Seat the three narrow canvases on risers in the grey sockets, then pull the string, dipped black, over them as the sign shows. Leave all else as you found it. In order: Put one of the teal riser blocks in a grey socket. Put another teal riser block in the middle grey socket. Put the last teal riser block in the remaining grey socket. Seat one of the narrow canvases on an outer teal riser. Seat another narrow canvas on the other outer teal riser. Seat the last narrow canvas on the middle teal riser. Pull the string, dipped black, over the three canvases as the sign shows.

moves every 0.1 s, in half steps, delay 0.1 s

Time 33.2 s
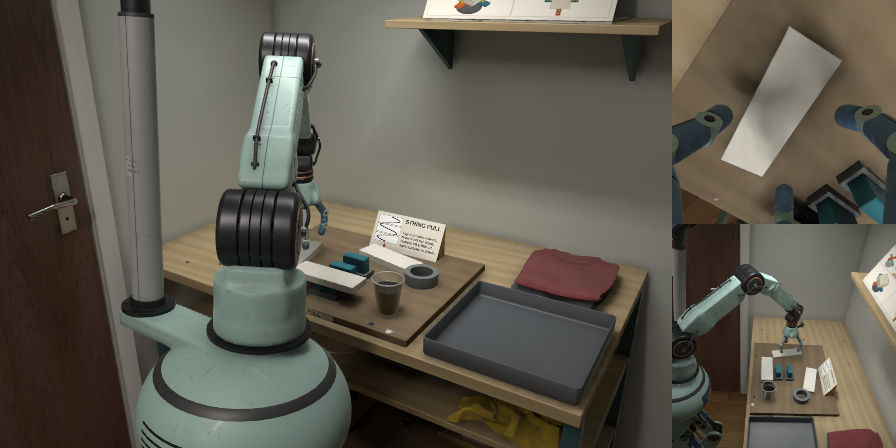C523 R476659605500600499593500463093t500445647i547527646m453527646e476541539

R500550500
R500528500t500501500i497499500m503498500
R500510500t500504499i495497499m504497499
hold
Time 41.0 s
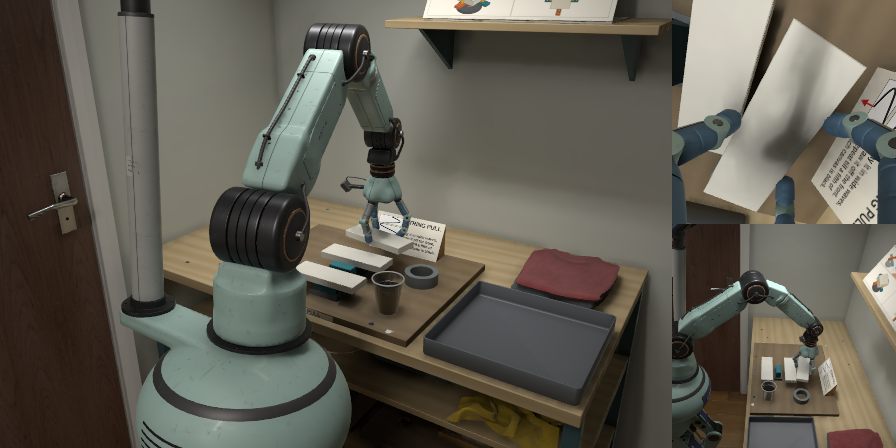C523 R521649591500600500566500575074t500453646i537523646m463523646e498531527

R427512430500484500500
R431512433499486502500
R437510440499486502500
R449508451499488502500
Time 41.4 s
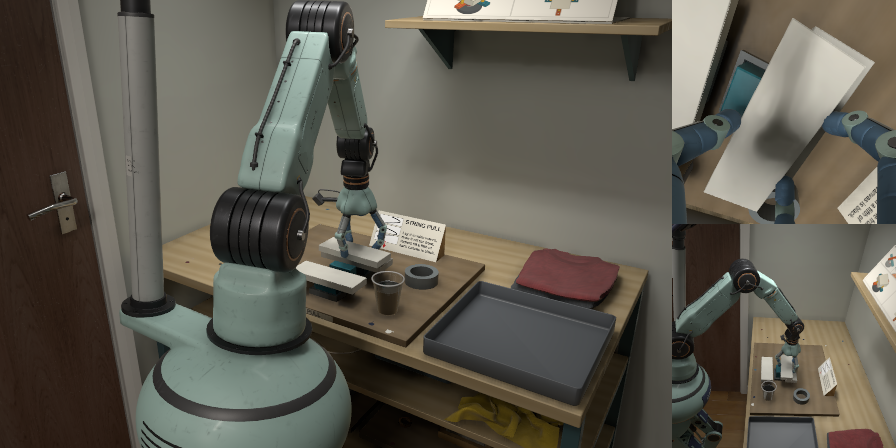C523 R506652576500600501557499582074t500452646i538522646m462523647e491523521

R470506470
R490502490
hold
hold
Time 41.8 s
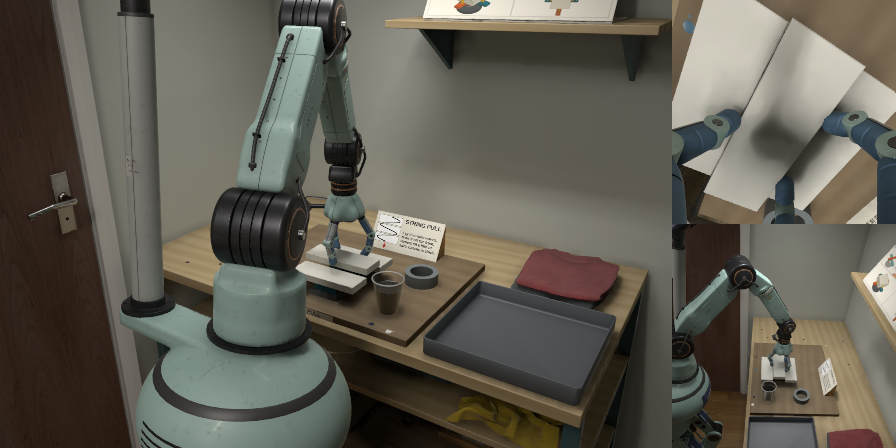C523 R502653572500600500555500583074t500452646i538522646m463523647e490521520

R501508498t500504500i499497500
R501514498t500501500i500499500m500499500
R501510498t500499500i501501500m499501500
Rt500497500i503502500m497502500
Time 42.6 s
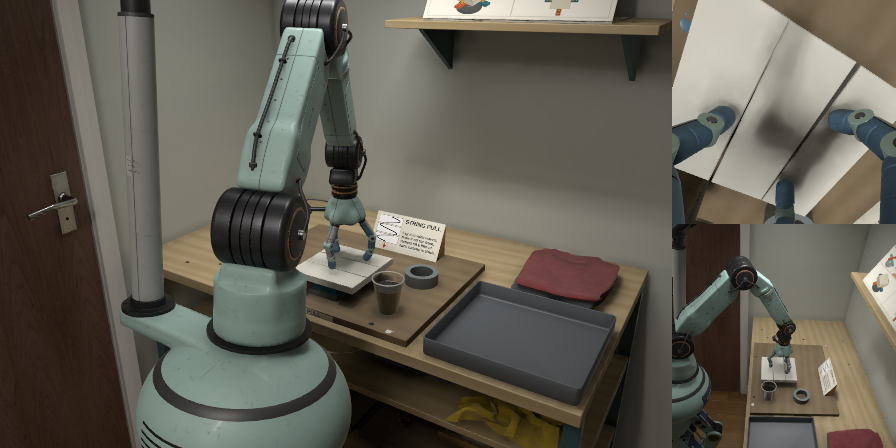C523 R502654572500600500555500583086t500446647i543525647m457526647e490522521

hold
R502500501t500501500
hold
hold
hold
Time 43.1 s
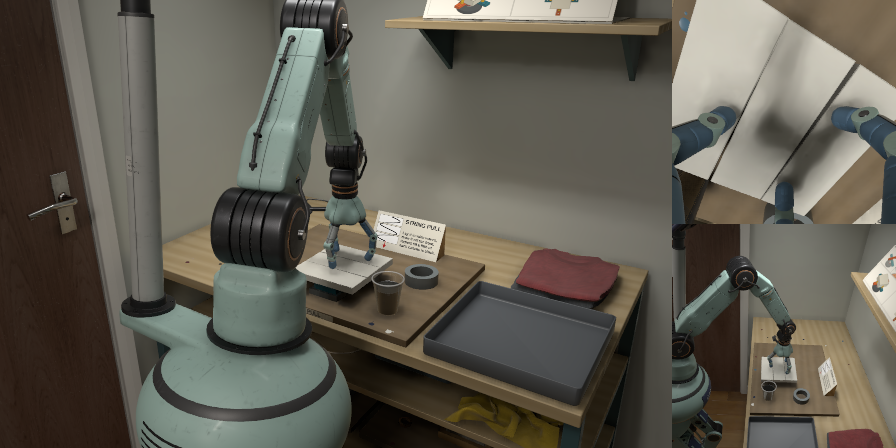C523 R502654572500600500555500583088t500448647i545526647m455526647e490522521

R497472498t500496500i504502500m496502500
R495444494t500494500i505503500m495503500
R486440479t500483500i515509500m485508500
R478456466t500477500i520512500m480511500
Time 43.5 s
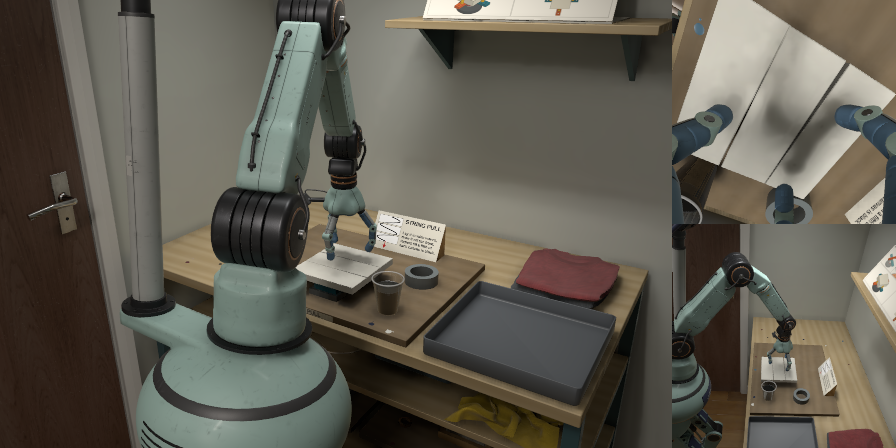C523 R502647571500600500555500583096t500443647i548528647m452528647e489519517

R484476475t500482500i517510500
hold
Rt500497500
hold
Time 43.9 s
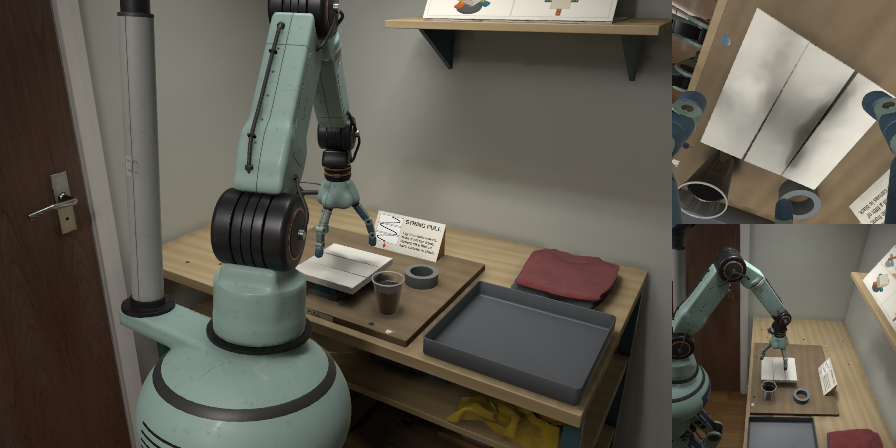C523 R499643567500600500555500583139t500423647i567539647m433539647e487514511

hold
B499501500
B493503500
B485507500
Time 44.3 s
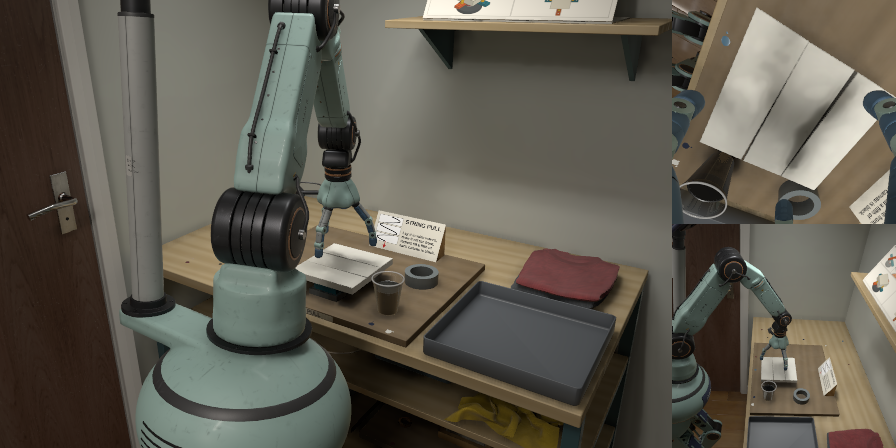C523 R499643567500600500555500583140t500422647i568539647m433539647e487514511

R497498498 B476511501
B468515502
B460519502
B453522501
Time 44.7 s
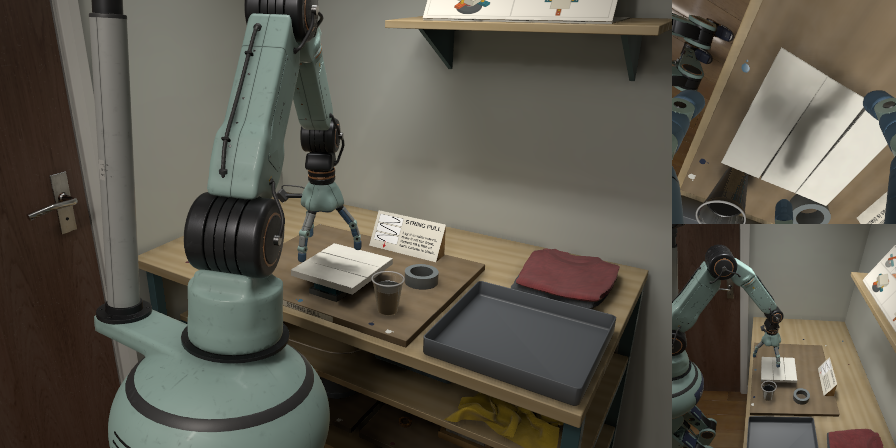C523 R488643561500600500555500584140t500422647i568539647m433539647e478514506

B448525501
B443527502
B440528502
B438529502
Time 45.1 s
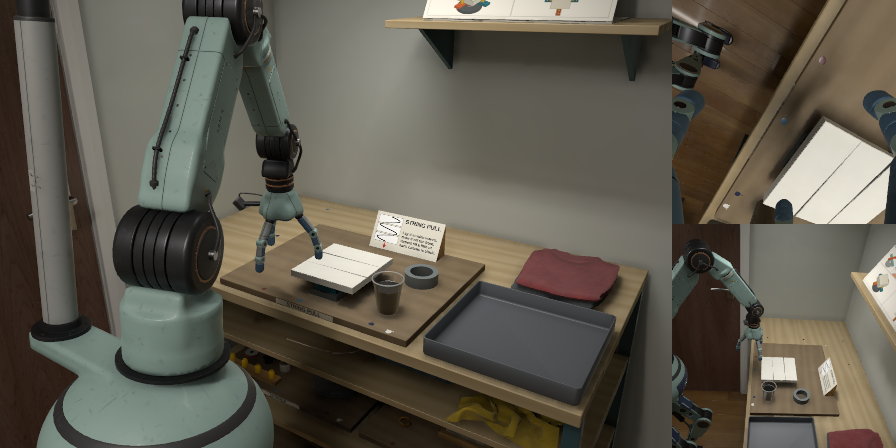C523 R465643548500600500555500584140t500422647i568539647m433539647e457514494

B438529502
B438529502
B439529502
B443527502
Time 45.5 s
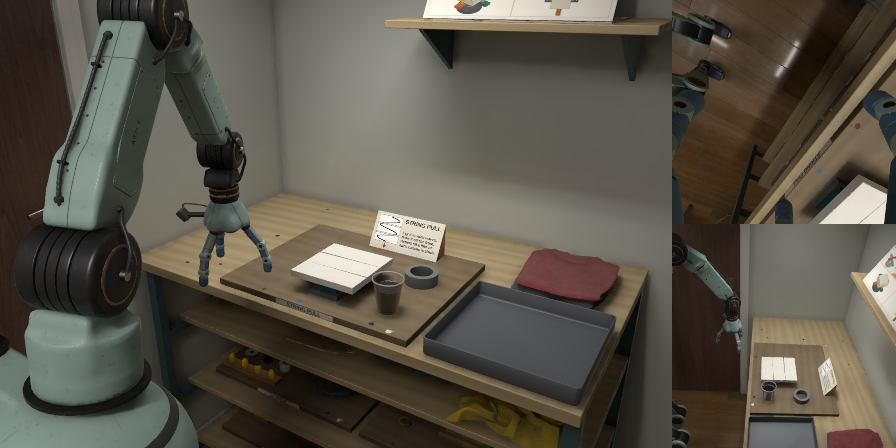C523 R439643532500600500554500584140t500422647i568539647m433539647e431514478

B446525502
B452522502
B458520502
B465517501
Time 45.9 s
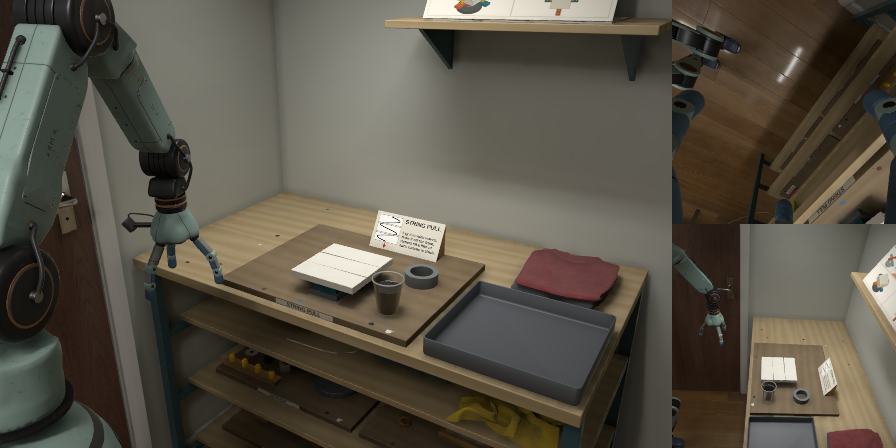C523 R415642518500600500554500584140t500422647i568539647m433539647e405514462

B473512501
B481508501
B490504500
hold
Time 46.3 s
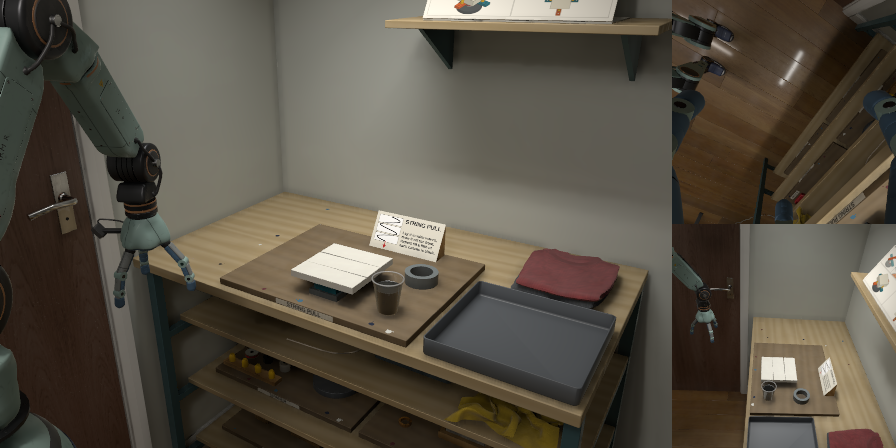C523 R407642512500600500553500585140t500422647i568539647m433539647e396514456

hold
hold
hold
hold
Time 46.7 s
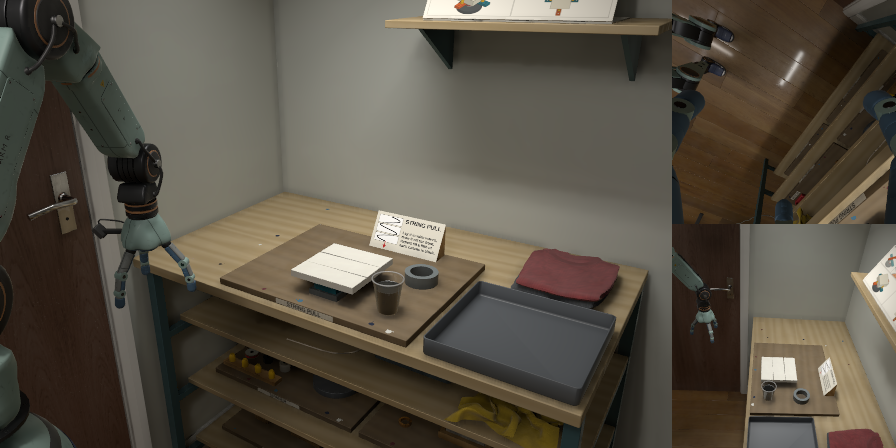C523 R407643513500600500553500585140t500422647i568539647m433539647e397514457

hold
hold
hold
R498506499
R498516499e500516497
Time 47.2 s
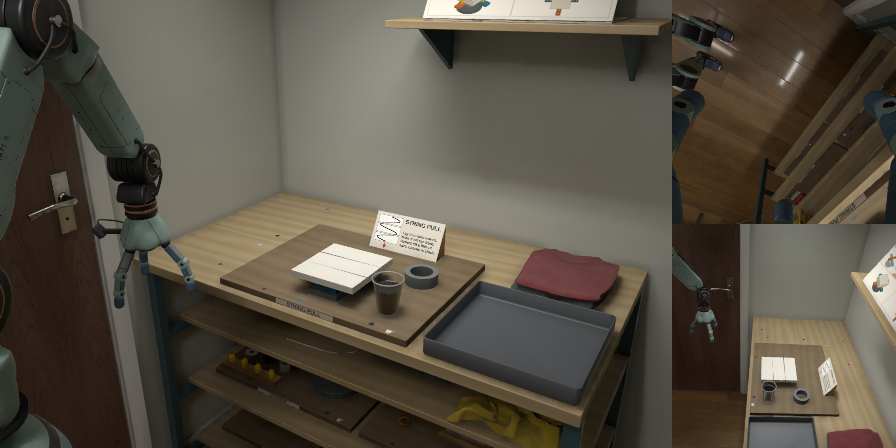C523 R407643512500600500553500585140t500422647i568539647m433539647e397514457

R500524497e499528494
R498530496e500540490
R498532499500500500500e500544490
R500546500e499552494
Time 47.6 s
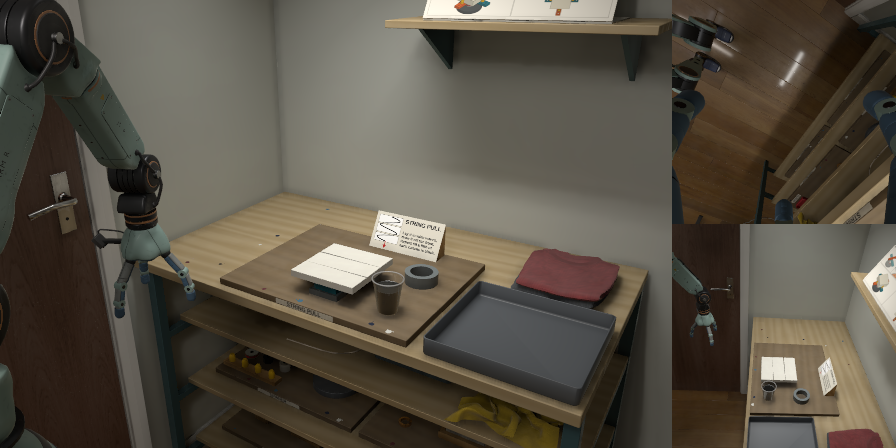C523 R406650512499600500553501585140t500422647i568539647m433539647e396522456

R502550501e501552498
R502550501e500550500
R502546501e501546498
R500540500e500542497
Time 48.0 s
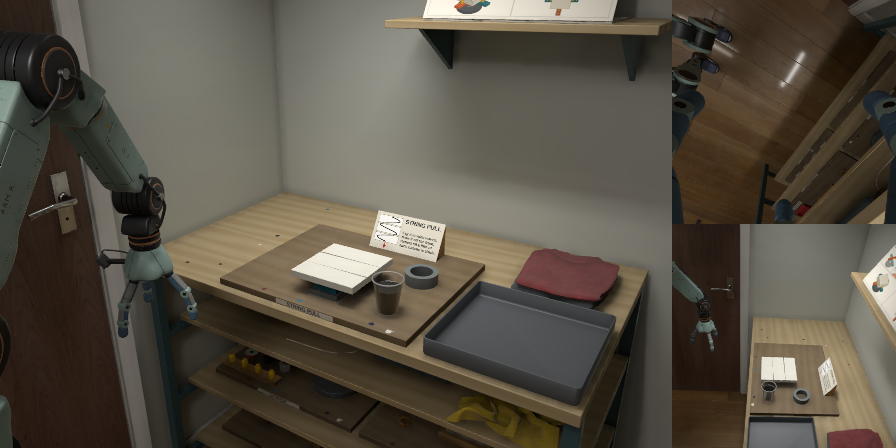C523 R407661512499600499553501585140t500422647i568539647m433539647e397533455

R499538502e500540497
R500538503e501540498
R500536503e501538498
R502540501e502540501
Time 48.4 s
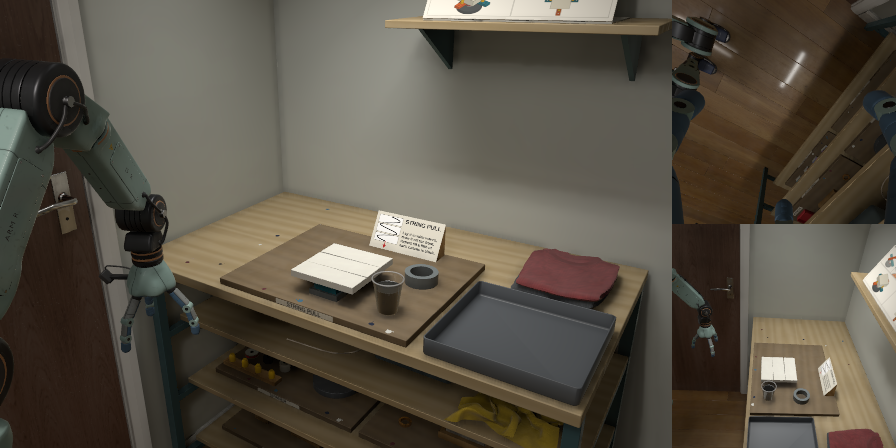C523 R407669512500600499553501585140t500422647i568539647m433539647e397542455

R500540500e502540501
R500540500e501538498
R500544500e502542501
R500542500e502542501
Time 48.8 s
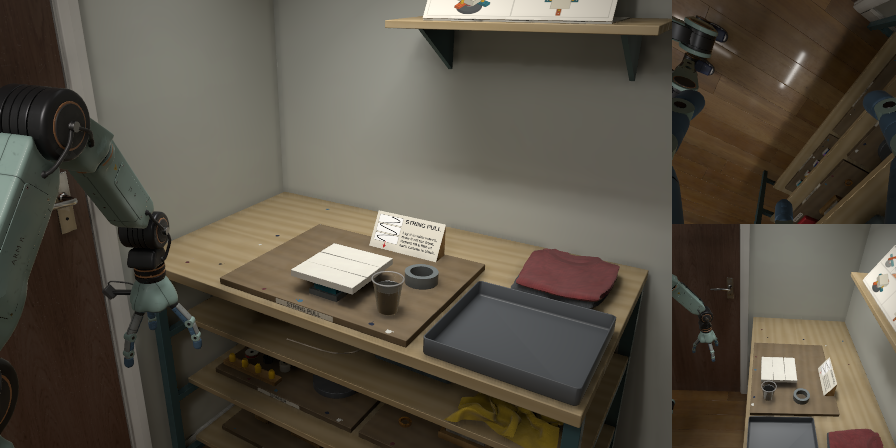C523 R407678512500600500553501585140t500422647i568539647m433539647e397551456

R502542501e502540501
R502542501e502540501
R500540500e503538500
R500540500e503540500
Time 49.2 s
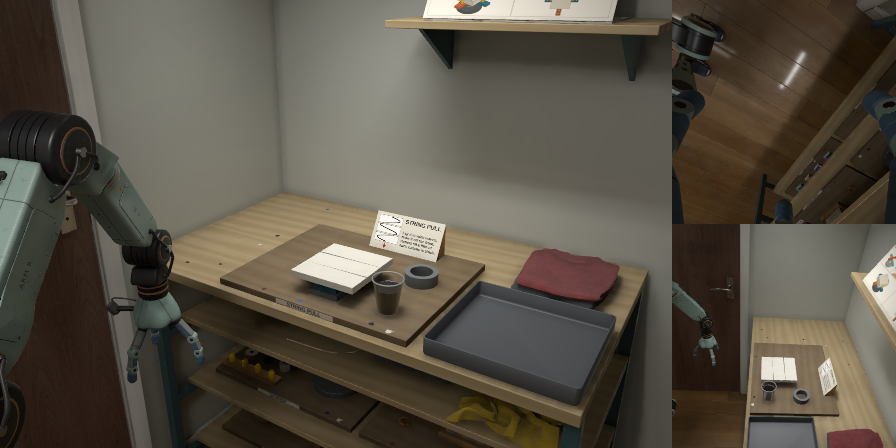C523 R407686513500600500553501585140t500422647i568539647m433539647e398557456

R500544500e504542501
R502542501e504542501
R502542501e504542501
R500540500e504540501
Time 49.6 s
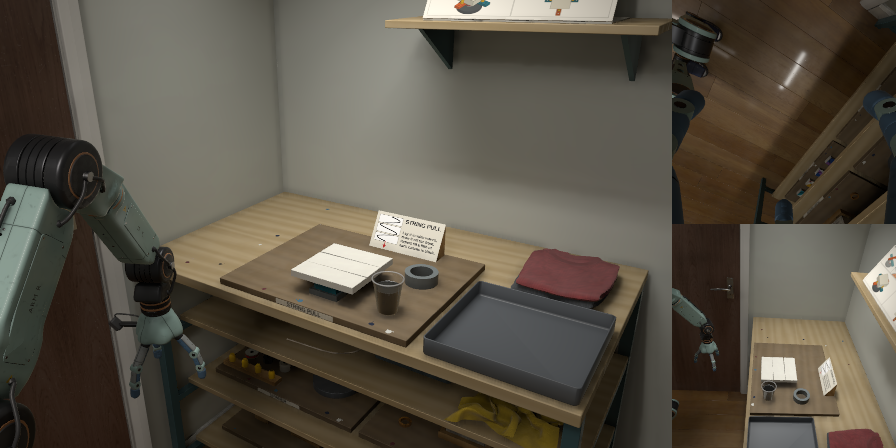C523 R407695513500600500553501585140t500422647i568539647m433539647e398566456

R500540500e503538500
R500540500e504538501
R500536500e504536498
R500538500e503538500
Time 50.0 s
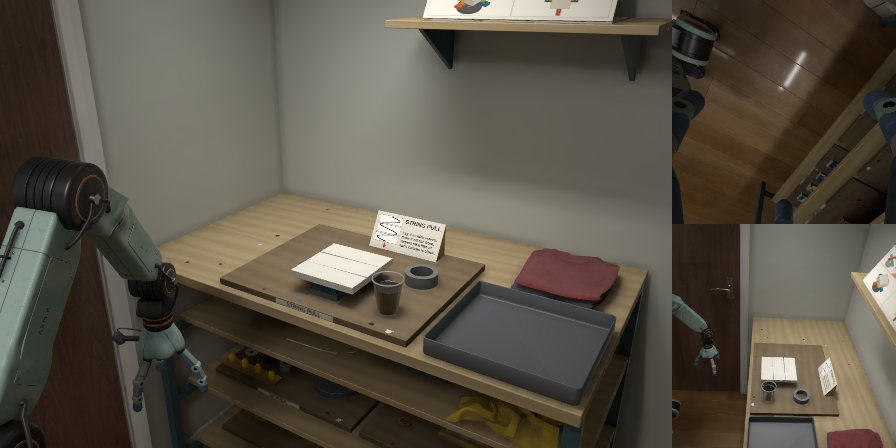C523 R407704513500600500553501585140t500422647i568539647m433539647e399575456

R500538500e503536500
R500532500e502532497
R498524499e501524496
R498516499e501514498
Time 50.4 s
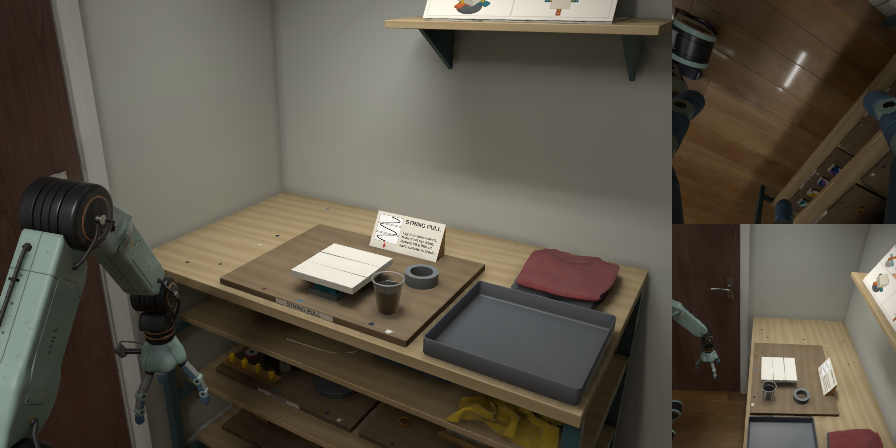C523 R407712513500600500553501585140t500422647i568539647m433539647e400584456

hold
R500504500
hold
hold
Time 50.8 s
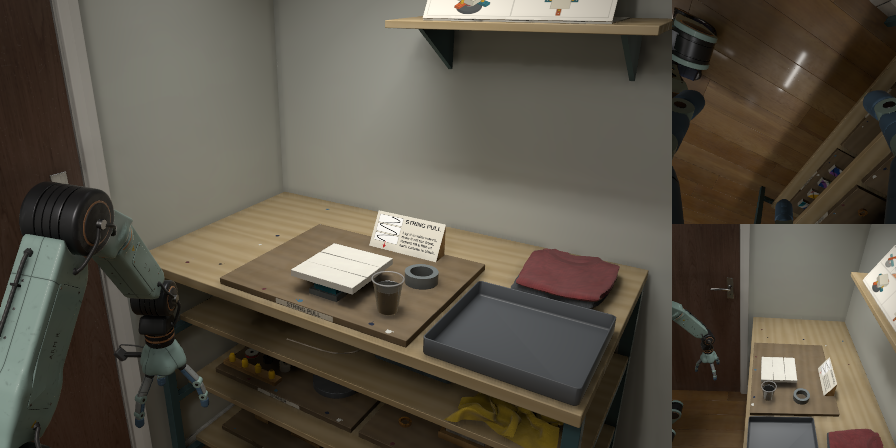C523 R407713512500600499553501585140t500422647i568539647m433539647e400585456

hold
R512520521514518501500
R524540541527536500500
R534546551534546501500
R539542552539550502500
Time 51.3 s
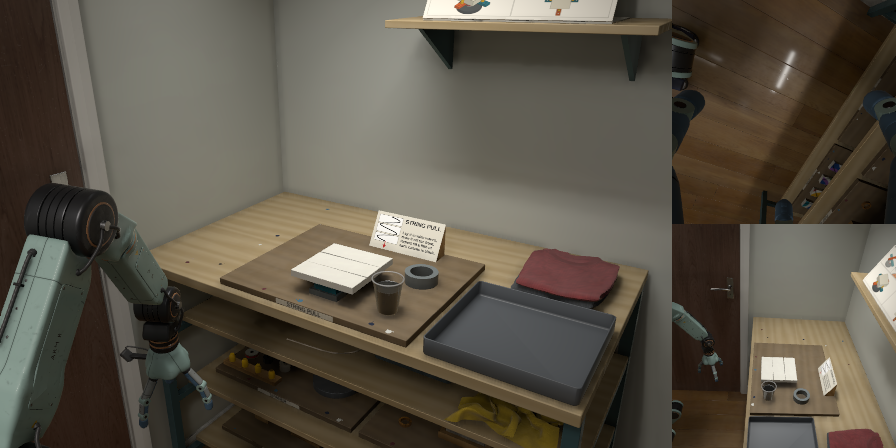C523 R410718518500599512567491574140t500422647i568539647m433539647e402587459

R542536547542550504500
R545532544541550506500
R550524540542550507500
R552520534541550509500
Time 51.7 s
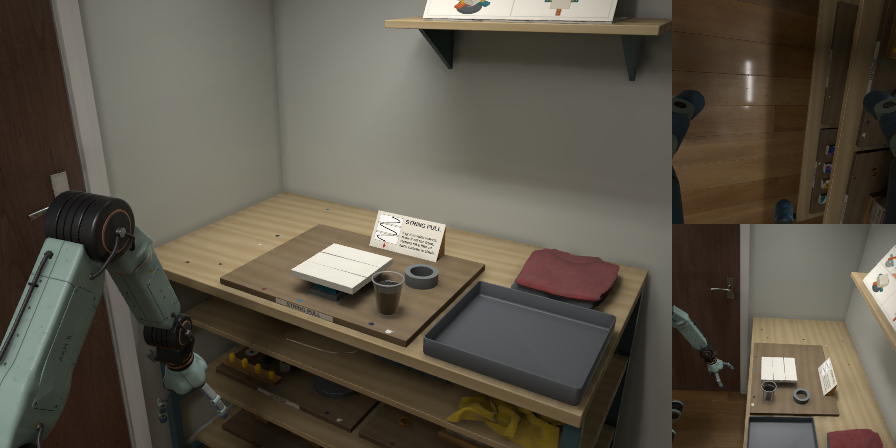C523 R420725529507592539589477539140t500422647i568539647m433539647e407592464

R554512528543548510500
R556506522544546511500
R558498516546546512500
R558494509546544512500
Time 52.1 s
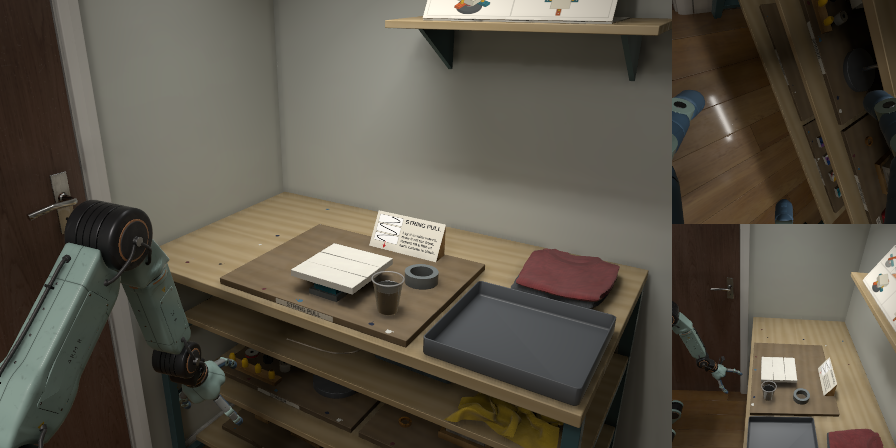C523 R430727535516579559597477503140t500422647i568539647m433539647e410597467

R559488502547542511500
R559482495549540512500
R558476486550538513500
R556470479550536513500
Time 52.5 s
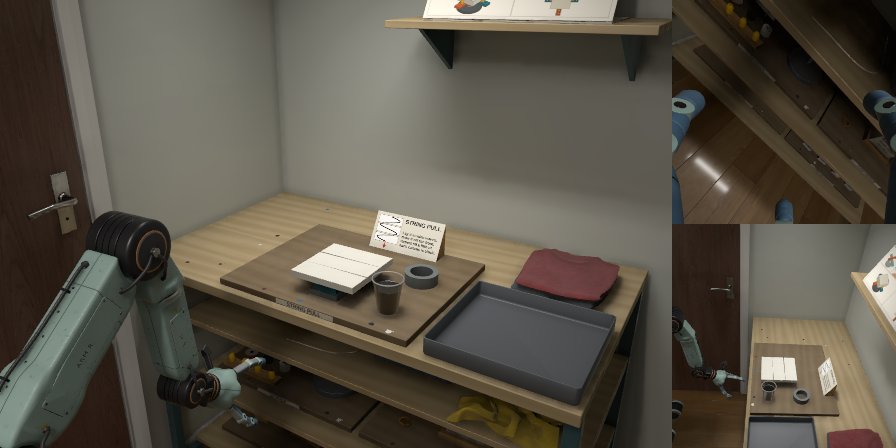C523 R445723536533555577593495463140t500422647i568539647m433539647e418605471

R556464472553534513500
R552460464556530512500
R546460459553526510500
R537462460547522508500
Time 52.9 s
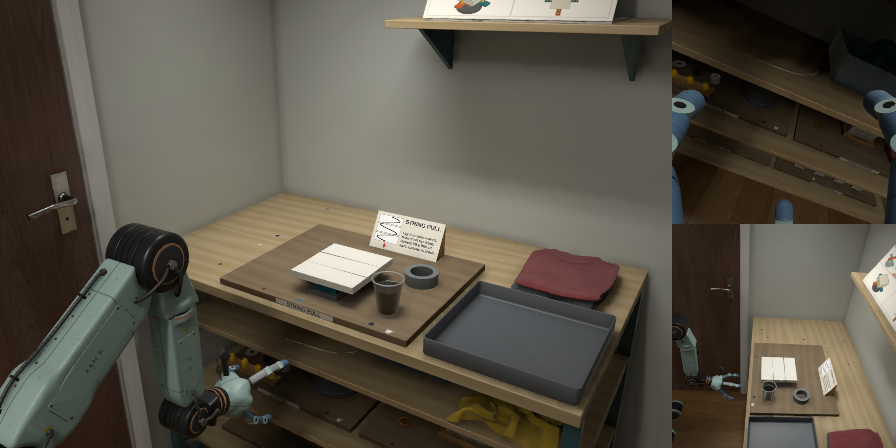C523 R457714530549527583581522446140t500422647i568539647m433539647e424611473

R521476476529512504500
hold
R501500498
hold
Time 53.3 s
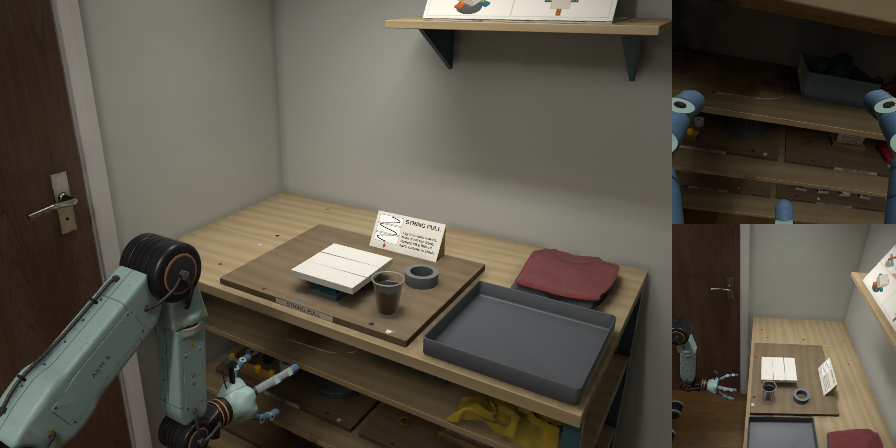C523 R461710525554514583576534445140t500422647i568539647m433539647e426614474

R501502506500500497500
R504506528491496486500
R509510554482492474500
R511512568478490466500
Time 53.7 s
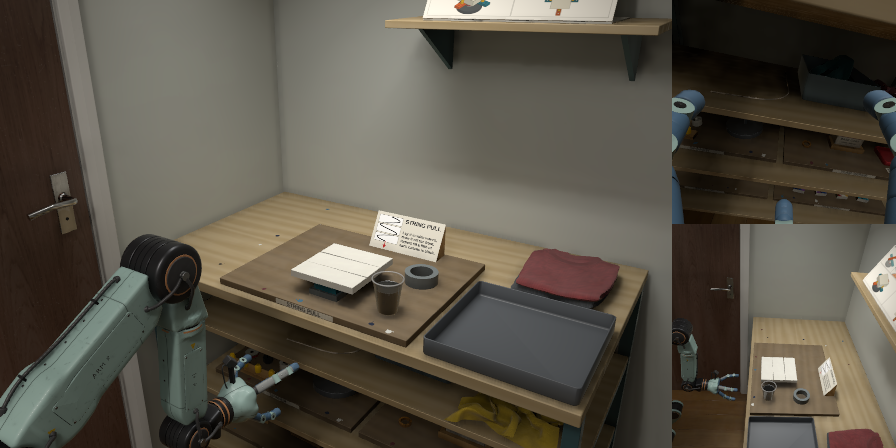C523 R461710528554514583578529445140t500422647i568539647m433539647e426615474

R511514571476490465500
R513514570476490465500
R514514571476488465500
R514514568478488466500
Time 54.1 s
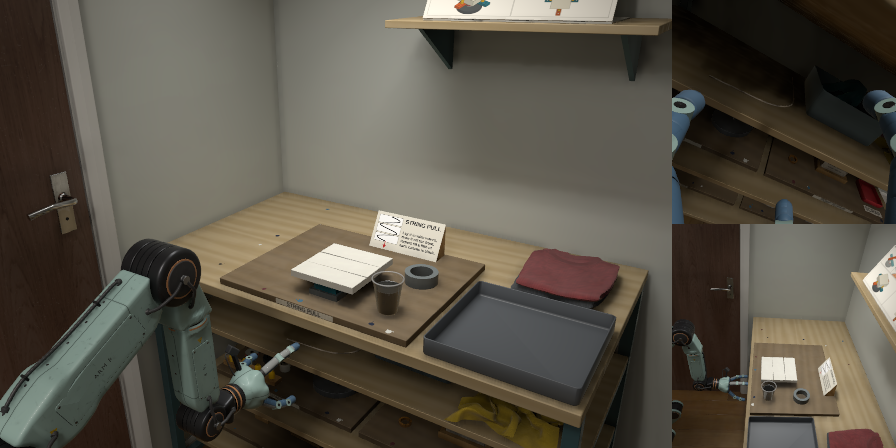C523 R464713543551514585586498448140t500422647i568539647m433539647e425618478

R514510568478490469500
R517510573480492470500
R524510578480492470500
R532510587480492473500
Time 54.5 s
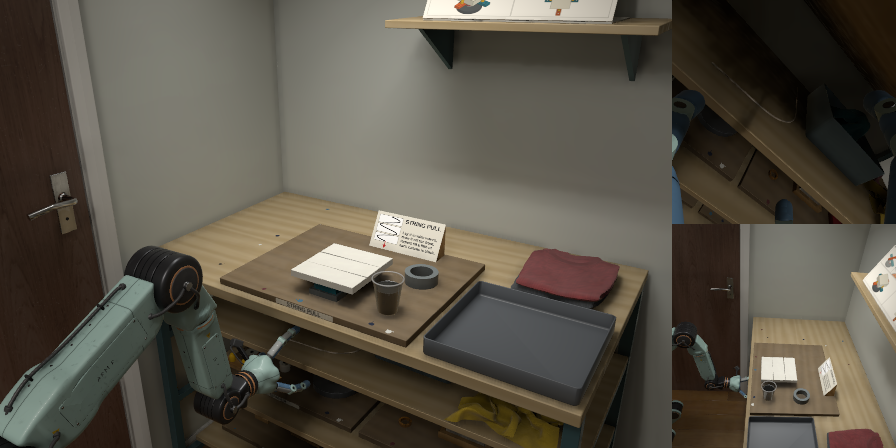C523 R467716558549516586585470457140t500422647i568539647m433539647e424623481

R539508592484492475500
R545506594486494479500
R547504593488496483500
R550502593489496484500
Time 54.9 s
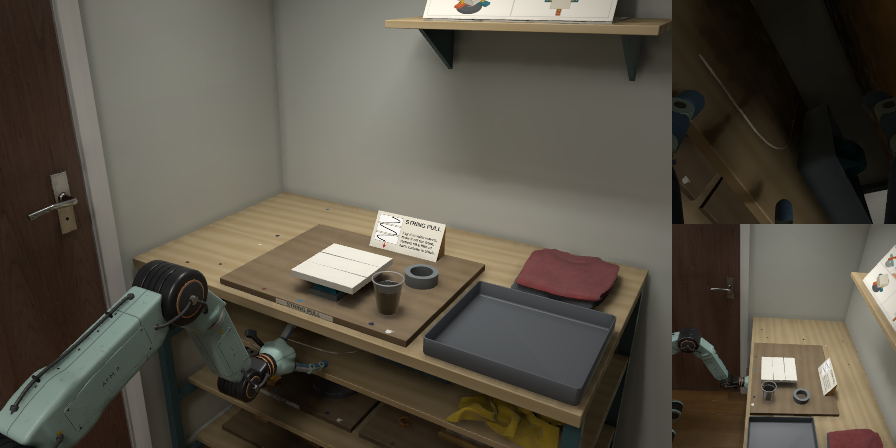C523 R477718581547518586579447468140t500422647i568539647m433539647e425635485

R548504589491496486500
R539512572493498490500
R527520550495498494500
R516522529498498496500
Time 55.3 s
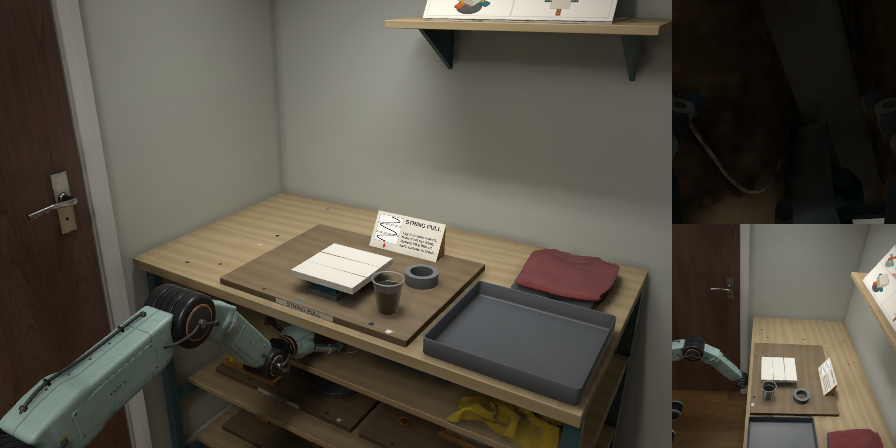C523 R486720598547519586574438473140t500422647i568539647m433539647e427650488

R508522513
R504516505
hold
Rt500498499
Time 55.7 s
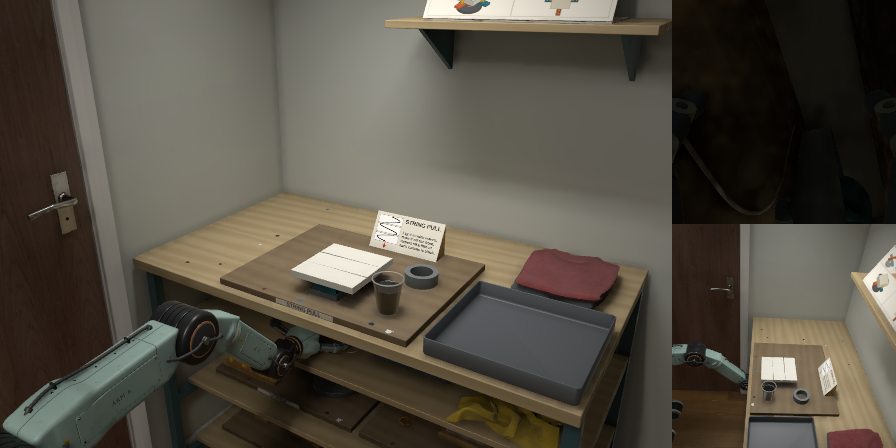C523 R487723601546518587573437474138t500424647i568539647m433539647e427655489

R501506498
R501506496
R493504482t500497499
R487502468t500496499
R481502456t500495498
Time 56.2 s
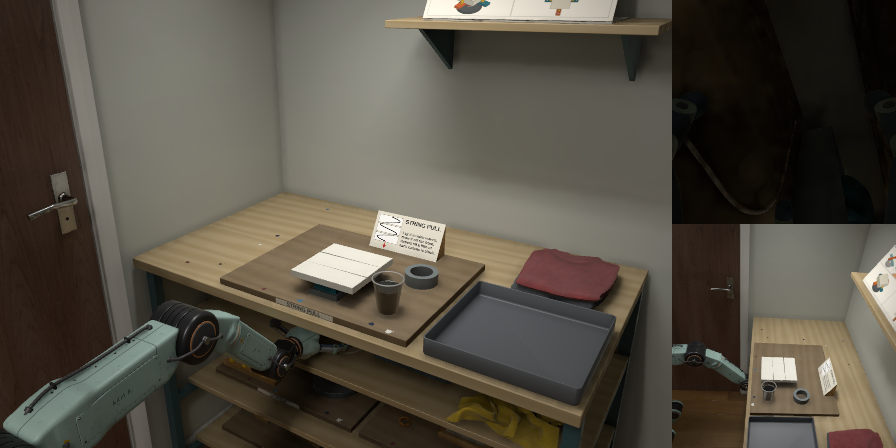C523 R486723599546518587573437474138t500424647i568539647m433539647e427651488

R477502450498502499500
R474504445t500496498
R473504442t500496499
R476504442t500495499
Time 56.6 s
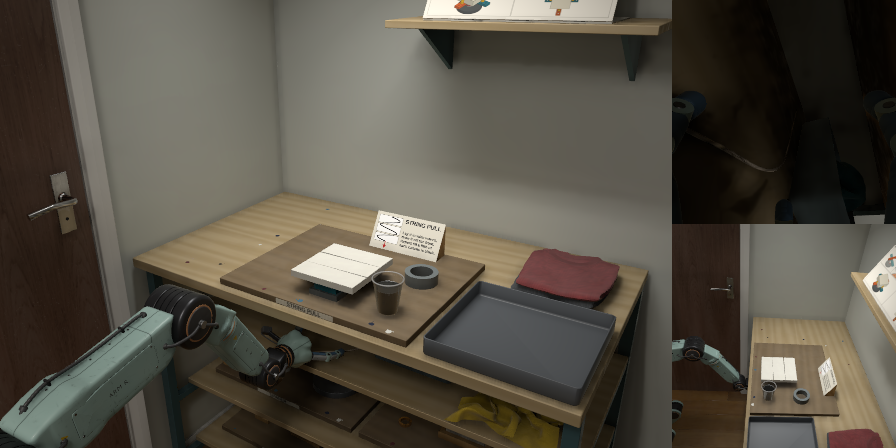C523 R482723590547518586573437473139t500423646i568539647m433539647e426644487

R476502442499500502500t500503500i495497500m505497500
R475494444502502504500t500511500i490494500m510494500
R477488445506502509500t500511500m510494500
R477496440511504516500t500510500i491494500m510495500
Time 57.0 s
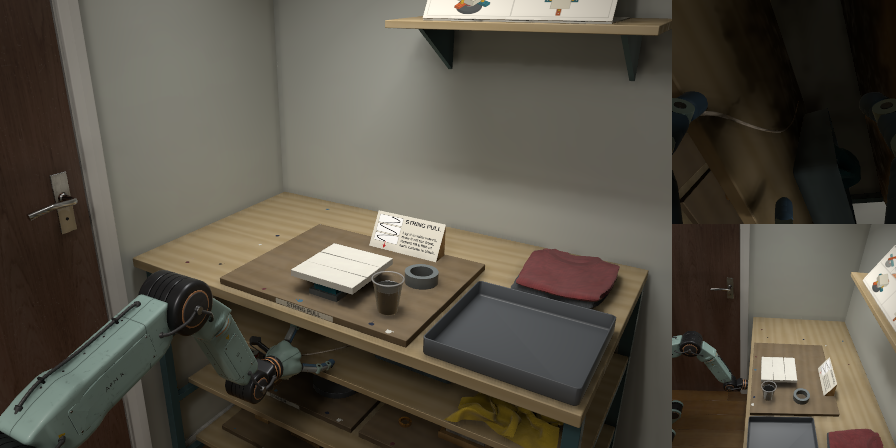C523 R476722576548518586574439472124t500429647i561535647m440535647e426634484

R479512439515506524500t500506500i491494500m510495500
R487528450518506529500t500505500i490494500m510494500
R498542466520504530500t500505500i491495500m510494500
R505550476518504529500t500507500i490495500m510494500
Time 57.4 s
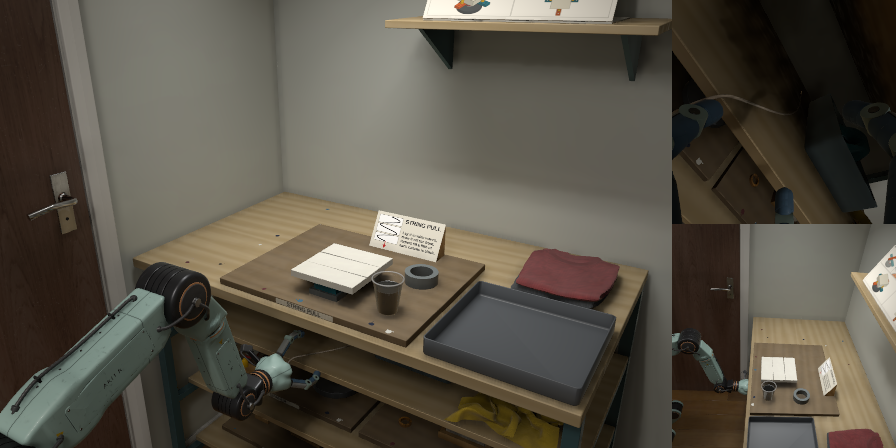C523 R472725565548517586582457463101t500438647i550529647m451529647e428635484

R508550479518504529500t500508500i490495500m510494500
R508548479518502529500t500508500i490494500m510494500
R507550480518502529500t500508500i490494500m510494500
R507550480518504529500t500508500i490494500m511494500
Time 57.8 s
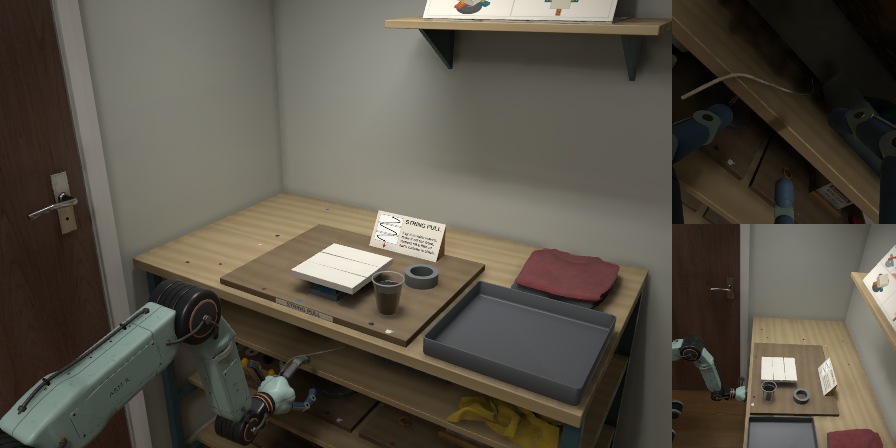C523 R474736560546515587588482457079t500447647i539523647m462522647e431645484

R506546482517504528500t500510500i489494500m511494500
R504530488510502517500t500512500i489494500m506496500
R501510496t500512500i495497500m505497500
Rt500512500i495497500m503498500
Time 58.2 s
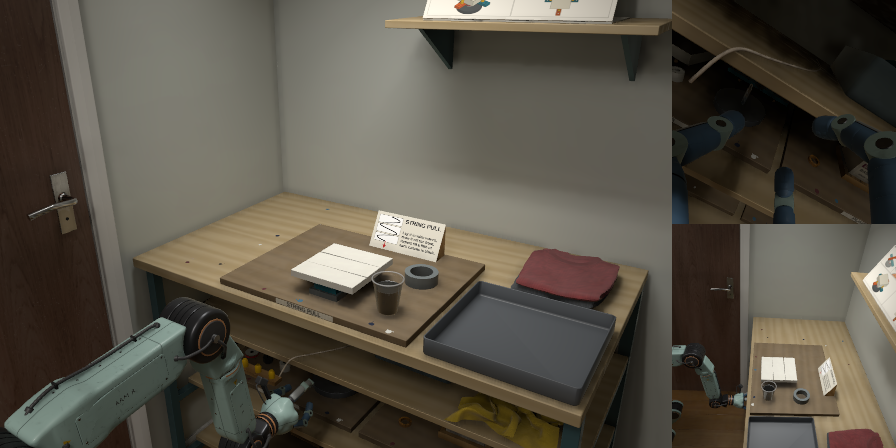C523 R475744557546514588589500454056t500457647i529517647m472516647e433651484

Rt500503499i497498499m502499499
R500500500t500503499i492495498m508496498
Rt500505500i499499500m501499500
Rt500504500
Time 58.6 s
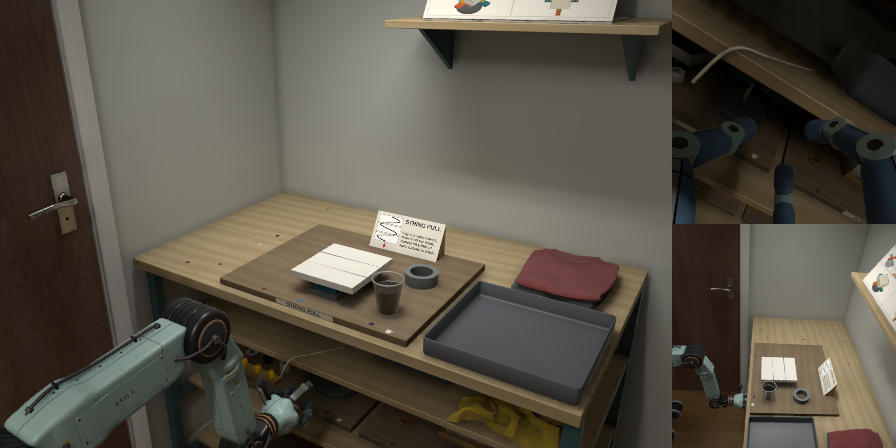C523 R475744557546514588589500454041t500466646i522513646m477513646e433651484

Rt500504501
Rt500502500i502501500
hold
hold
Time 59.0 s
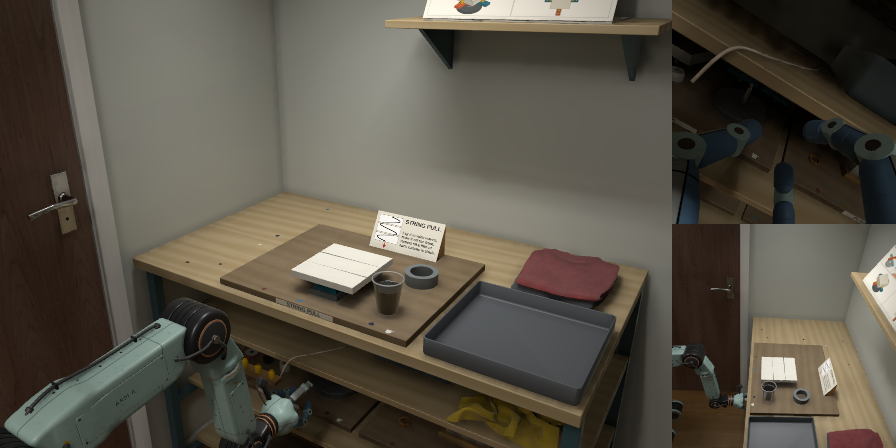C523 R475744557546514588589500454040t500471647i524514647m476513647e433651484

hold
hold
R476496515500498500500t500501499i498499499m503499499
R453494529500496500500t500504499i494497498m506497498
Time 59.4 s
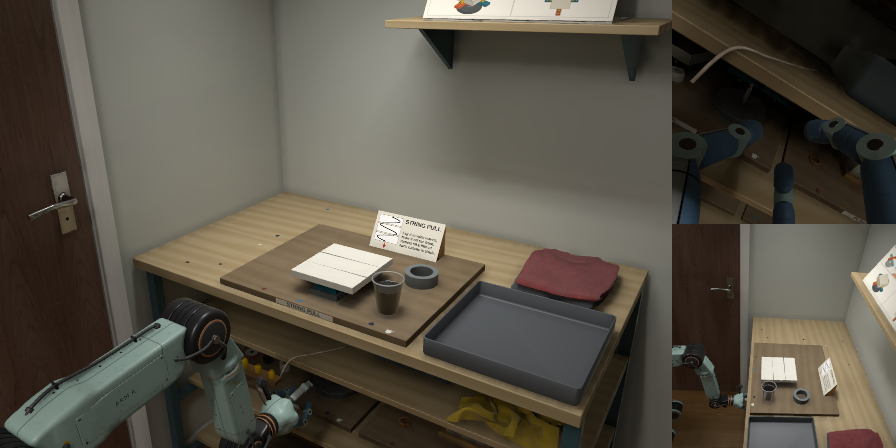C523 R475744557546514588589500454040t500472646i524514647m476514647e433651484

R440492537500496500500t500501500i498499500m502499500
R433490539500496500500t500503500i496498499m504497499
R434490541500496500500t500498501i502501501m498501501
R442494544500496500500t500500501
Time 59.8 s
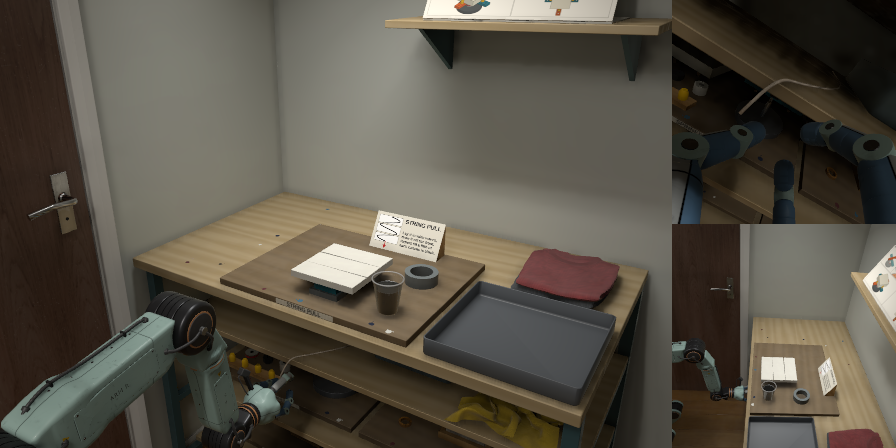C523 R461742566543514589590500457032t500474646i521512646m480511646e426649488

R471498551
R500504550
R507504530
R503500510
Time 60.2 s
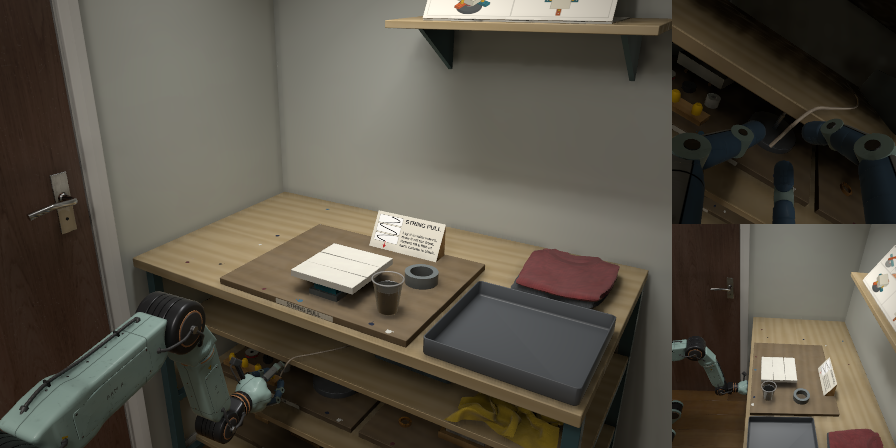C523 R456742576542514590591500458035t500474647i522513646m478512646e420651491

hold
hold
R514504508t500506499i496498500m504498500
R527508518t500511499i491495500m509495500
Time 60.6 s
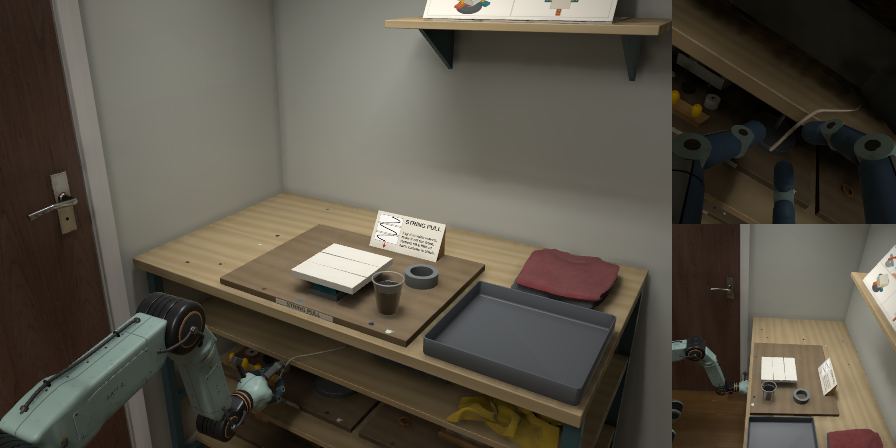C523 R457742577542514590591500458034t500475647i522513646m478512647e421652491

R524508525t500503499i497498499m503498499
R512506527t500504499i495497498m506497498
R505502516t500503500i496498500m504498500
Rt500503501i498499501m503499501
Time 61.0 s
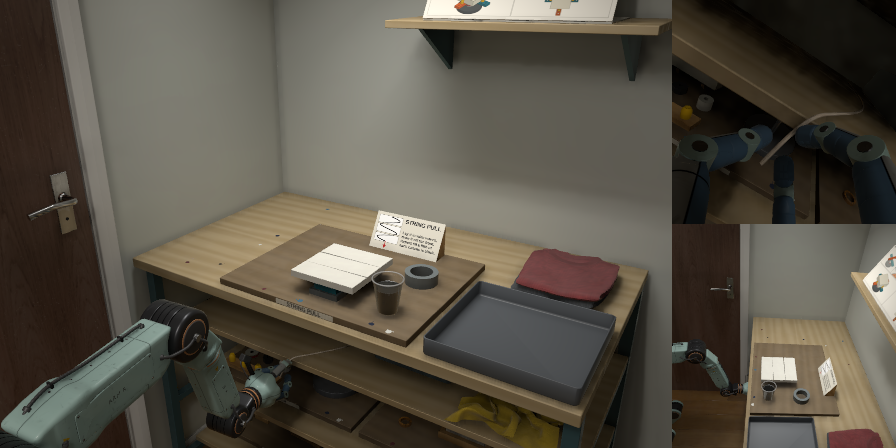C523 R461743581542514590591500458021t500481646i516510645m484509645e421655491

Rt500503501i498499501m502499501
Rt500501500
Rt500504498i494497497m506496497
Rt500505500i496498500m504497500
